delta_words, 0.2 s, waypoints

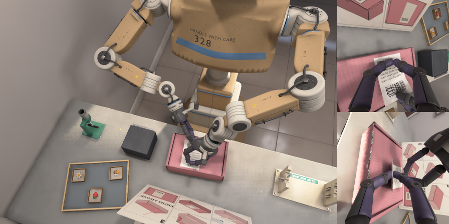R 16 955 386, 41 51 -75, -16 -77 -61, 0, tips 0 -7 145, 0 4 146. L 0 958 304, -49 85 -18, -85 -41 34, 0, tips 0 8 145, 0 -5 146. Base. Camera 1060, -8 87 48, 100 9 0

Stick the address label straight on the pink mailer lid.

R right 1 down 2 away 1 tipaway 2t500514493i500479488 L left 4 down 19 away 2 tipaway 0t500498499i500504498 B500500500
